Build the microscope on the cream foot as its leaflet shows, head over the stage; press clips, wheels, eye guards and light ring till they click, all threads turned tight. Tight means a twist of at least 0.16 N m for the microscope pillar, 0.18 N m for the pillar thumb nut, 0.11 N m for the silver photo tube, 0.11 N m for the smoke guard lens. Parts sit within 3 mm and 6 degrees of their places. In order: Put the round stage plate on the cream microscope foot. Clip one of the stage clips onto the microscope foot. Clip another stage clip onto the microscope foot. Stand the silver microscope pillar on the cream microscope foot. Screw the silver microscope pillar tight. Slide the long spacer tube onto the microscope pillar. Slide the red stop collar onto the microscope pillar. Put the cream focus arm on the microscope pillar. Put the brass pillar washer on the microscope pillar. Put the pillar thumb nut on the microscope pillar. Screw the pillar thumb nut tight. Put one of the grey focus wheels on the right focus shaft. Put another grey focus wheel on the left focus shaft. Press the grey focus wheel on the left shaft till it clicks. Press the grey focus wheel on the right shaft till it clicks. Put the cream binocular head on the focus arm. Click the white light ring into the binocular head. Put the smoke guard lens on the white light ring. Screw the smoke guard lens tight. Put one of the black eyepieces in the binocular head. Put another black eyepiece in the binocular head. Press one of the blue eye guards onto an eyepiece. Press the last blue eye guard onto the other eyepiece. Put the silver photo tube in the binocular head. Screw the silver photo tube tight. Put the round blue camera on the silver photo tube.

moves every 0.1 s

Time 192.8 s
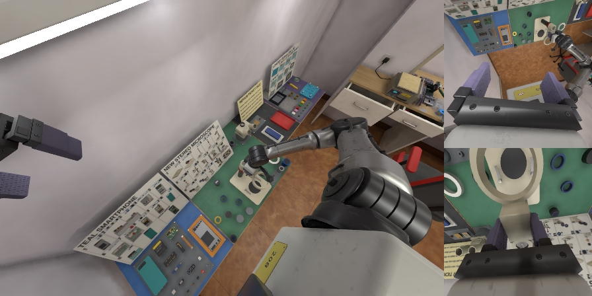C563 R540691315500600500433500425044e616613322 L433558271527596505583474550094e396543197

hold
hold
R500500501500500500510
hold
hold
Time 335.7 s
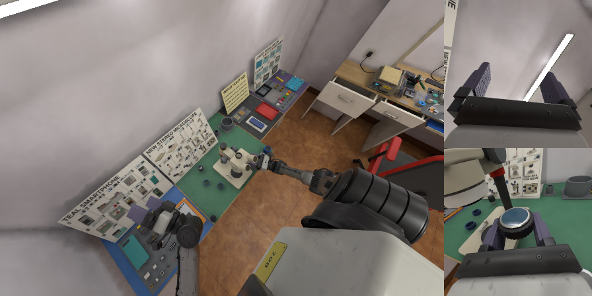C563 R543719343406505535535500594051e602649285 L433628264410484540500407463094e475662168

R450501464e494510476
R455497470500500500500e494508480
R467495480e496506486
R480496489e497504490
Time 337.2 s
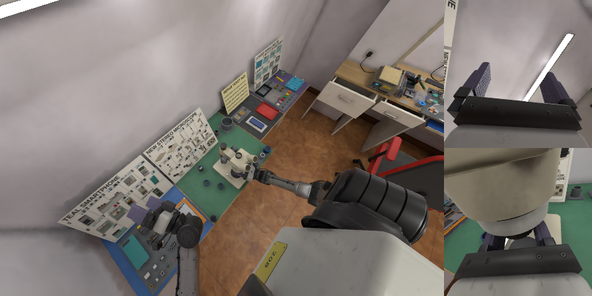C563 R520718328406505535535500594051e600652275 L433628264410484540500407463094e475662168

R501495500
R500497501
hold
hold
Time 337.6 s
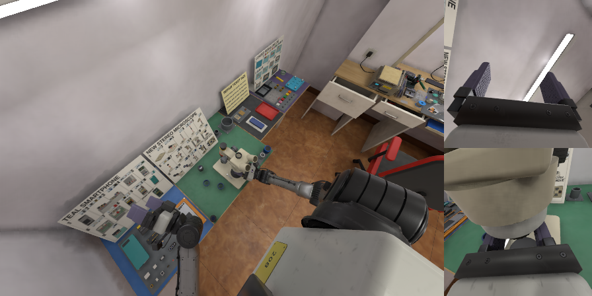C563 R520716328406505535535500594051e601652274 L433628264410484540500407463094e475662168

R500499500500495500500
R499499499500489500500
R499499499500481500500
R499499498500476501500
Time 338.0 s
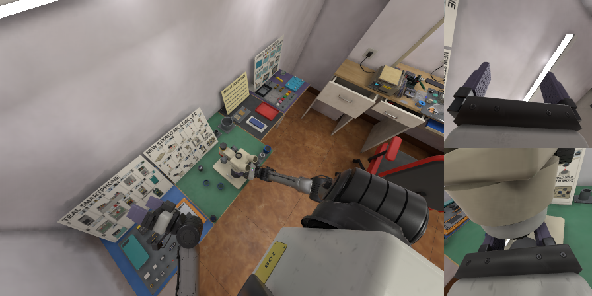C563 R520716327402505521521500598051e601650282 L433628264410484540500407463094e475662168

R499499498500473501500
R499499498500473500500
R500499499500478500500
R500499499500485500500
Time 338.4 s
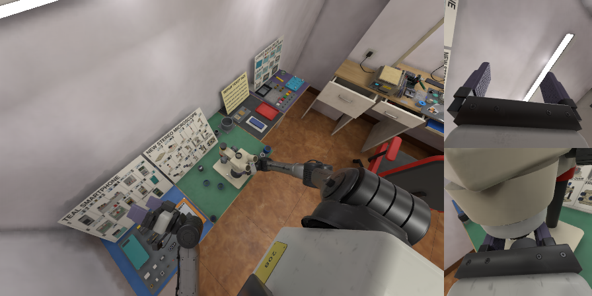C563 R520716326401505485485500599051e595647296 L433628264410484540500407463094e475662168

R500499500500492500500
hold
hold
hold
R500500500
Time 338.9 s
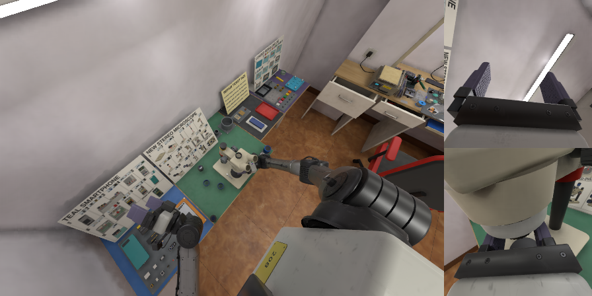C563 R520716326403505478478500598051e593647299 L433628264410484540500407463094e475662168

R500502500
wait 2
R500501500
R500500500500500499510
R500500500500500499505
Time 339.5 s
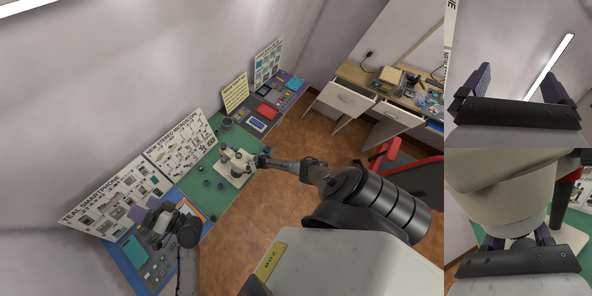C563 R520716326403505478478500598051e593647299 L433629264410484540500407463094e475662168

R500500500500500500500
hold
hold
hold
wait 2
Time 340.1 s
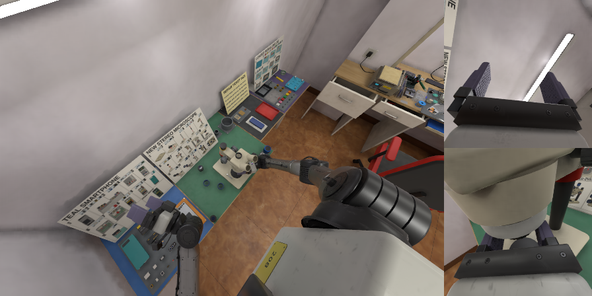C563 R520716326403505478478500598056e593647298 L433628264410484540500407463094e475662168

R506500499
R509500498
R494500495
R476500493
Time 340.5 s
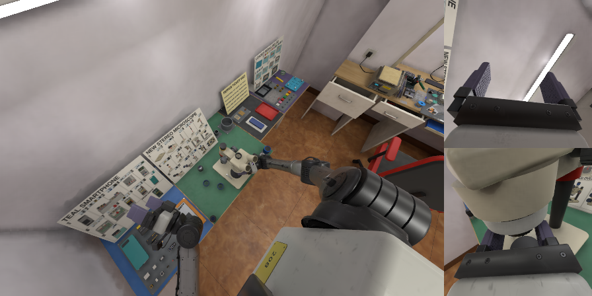C563 R521716326402505479479500598056e594647298 L433629264410484540500407463094e475662167

R474500497
R489500505
R514500510
R527499509
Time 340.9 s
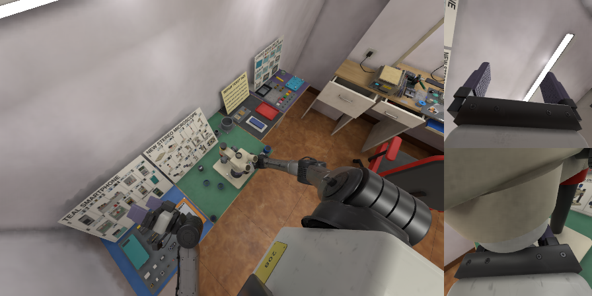C563 R518716326403505478478500598056e591648299 L433628263410484540500407463094e475662168

R525499503
R510499496
R486500491
R471500491
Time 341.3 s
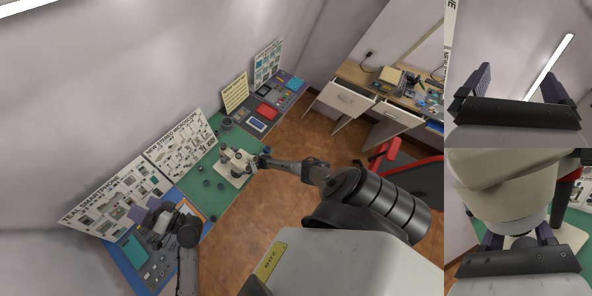C563 R520716325402505479479500598056e594647298 L433629264410484540500407463094e475662168

R474500497
R490500505
R514501510
R527500509
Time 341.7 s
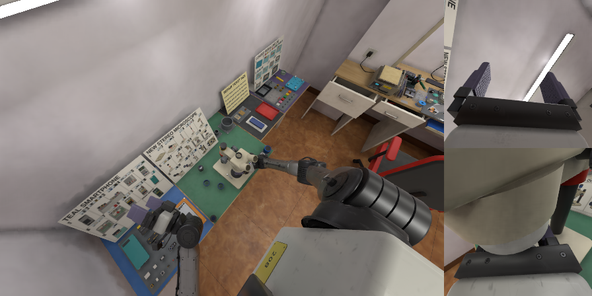C563 R518716326403505478478500598056e591648298 L433628263410484540500407463094e475662168

R526500504
R512499496
R486499490e501500499
R471500491
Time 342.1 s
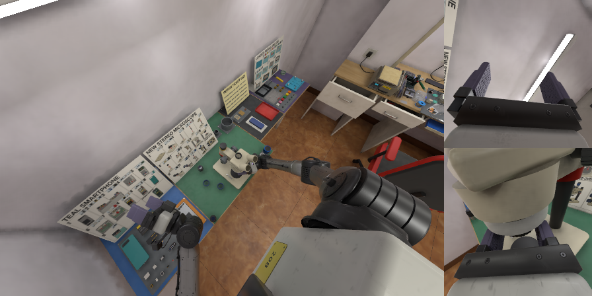C563 R520716325402505479479500598056e594646298 L433629264410484540500407463094e475662168

R475500498
R490501505
R514500510
R527500509
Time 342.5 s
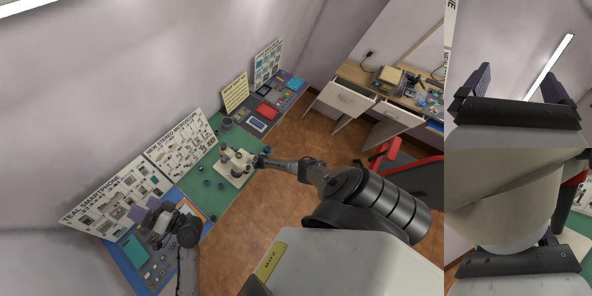C563 R517716326403505478478500598056e591647299 L433628264410484540500407463094e475662168

R526500504
R511499496
R487499490
R471500491
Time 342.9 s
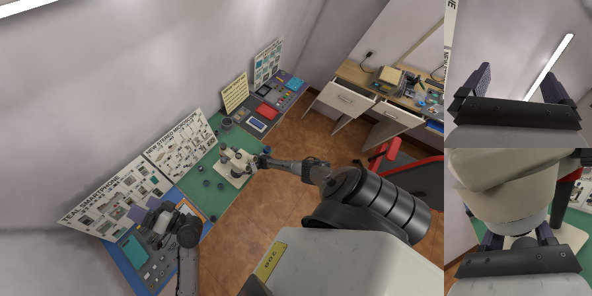C563 R520716325402505479479500598056e594646298 L433629264410484540500407463094e475662168

R474500498
R490500505
R515500511
R527500509
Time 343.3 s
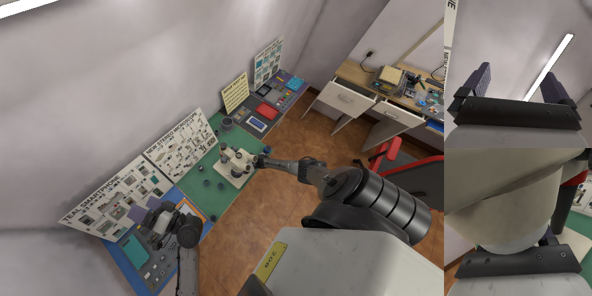C563 R518716326403505478478500598056e591647299 L433628263410484540500407463094e475662168

R526500504
R511500496
R486500491
R471500491
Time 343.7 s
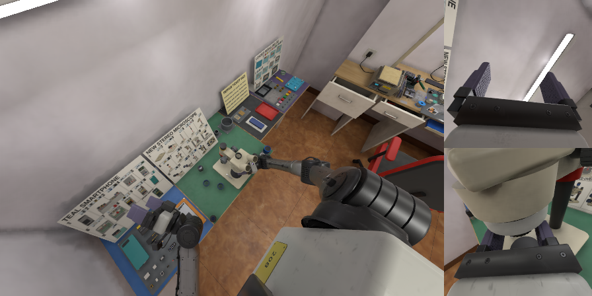C563 R520716325402505478478500598056e594647298 L433629264410484540500407463094e475662168

R475500497
R490500505
R514500510
R527500509
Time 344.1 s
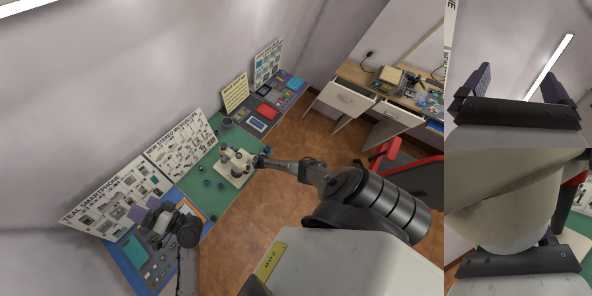C563 R517716326403505478478500598056e591647299 L433628264410484540500407463094e475662168

R526500504
R511500496
R487499491
R471500491
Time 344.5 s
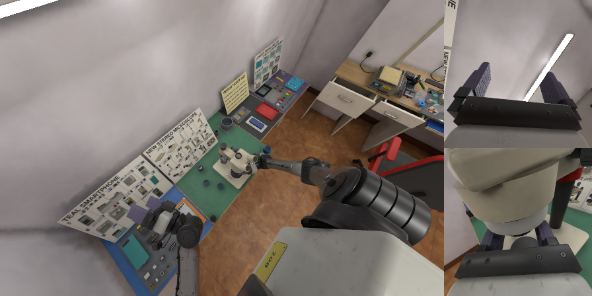C563 R521716326402505479479500598056e594647298 L433629264410484540500407463094e475662168

R474500497
R490500505
R515500511e501495508
R527500510
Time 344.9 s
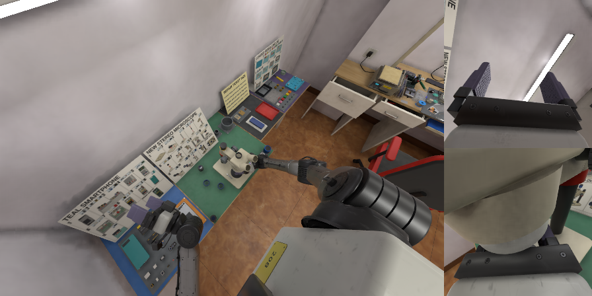C563 R518716326403505478478500598056e591647299 L433628263410484540500407463094e475662168

R525499504
R511499496
R487500490
R472500491
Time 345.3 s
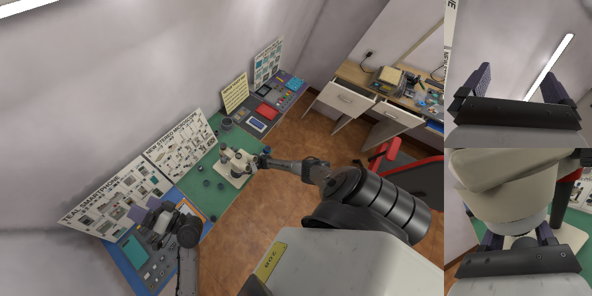C563 R520716325402505479479500598056e594646298 L433629264410484540500407463094e475662167

R474500498
R490500505
R514500510
R527500509
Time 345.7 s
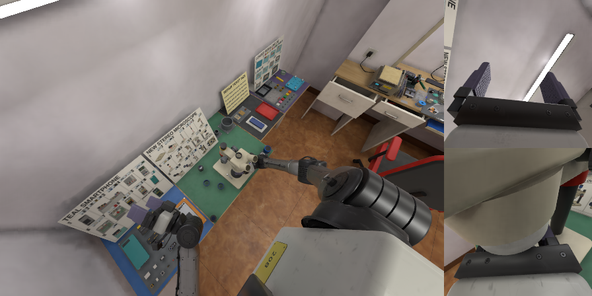C563 R518716326403505478478500598056e591647299 L433629263410484540500407463094e475662168

R526500504
R511500497
R487500491
R471500490
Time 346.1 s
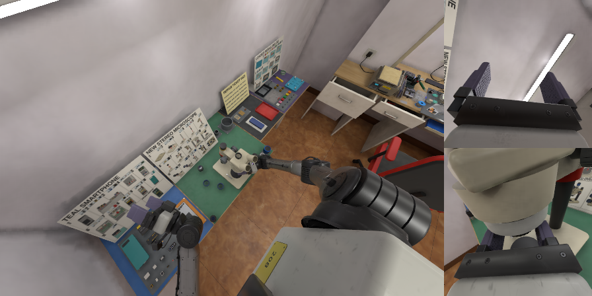C563 R520716325402505479478500598056e594646298 L433629264410484540500407463094e475662168

R475500497
R490500506
R514500511
R528500509
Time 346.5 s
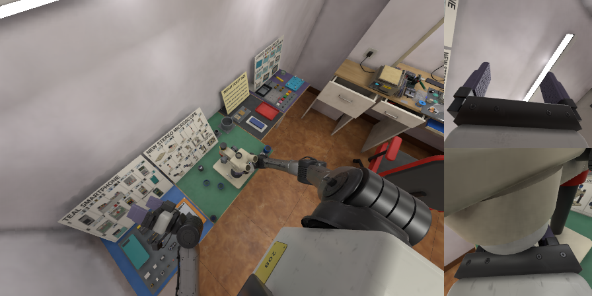C563 R518716326403505478478500598056e591647299 L433629263410484540500407463094e475662168

R526500504
R511499497
R486499491
R471500491
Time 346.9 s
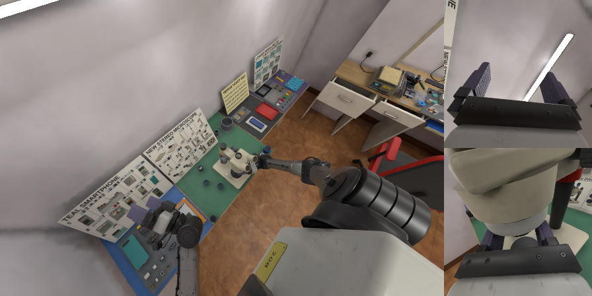C563 R520716325402505479478500598056e594646298 L433629264410484540500407463094e475662168

R475500497
R490500505
R515500511
R527500509
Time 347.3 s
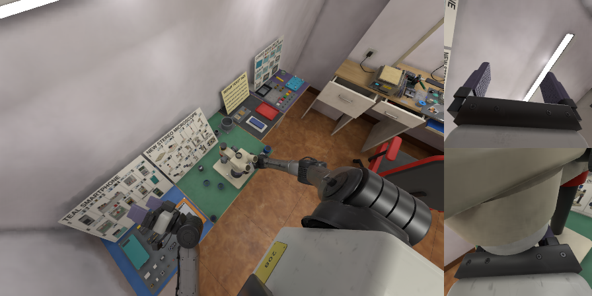C563 R518716326403505478478500598056e591647298 L433628263410484540500407463094e475662168

R526500504
R511500497
R487500491e501500500
R471500490e492503501
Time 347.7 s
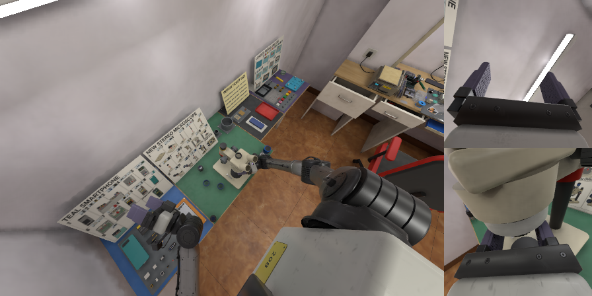C563 R521716325402505479479500598056e594646298 L433629264410484540500407463094e475662168

R475500498
R491500505
R514500510
R527500510
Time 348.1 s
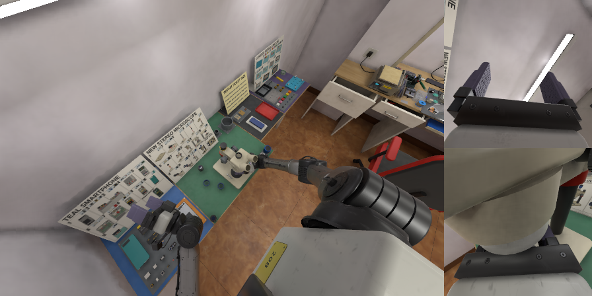C563 R518716326403505478478500598057e592647299 L433628263410484540500407463094e475662168

R525500509
hold
hold
hold
